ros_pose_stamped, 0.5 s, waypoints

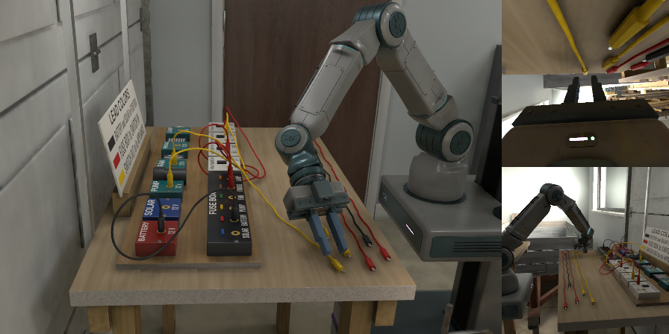R 453 452 814, -22 79 -57, -96 -28 0, 22. Base. Camera 672 1223 1266, -8 -93 -36, -100 7 3
pose: {position: {x: 0.4532, y: 0.4523, z: 0.8144}, orientation: {x: -0.709, y: 0.532, z: 0.369, w: 0.280}}
gripper: {position: 0.0219}
base: {forward: 0.0000, left: 0.0000, turn_left: 0.000}

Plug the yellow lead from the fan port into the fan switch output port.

pose: {position: {x: 0.4503, y: 0.4621, z: 0.7935}, orientation: {x: -0.706, y: 0.537, z: 0.366, w: 0.282}}
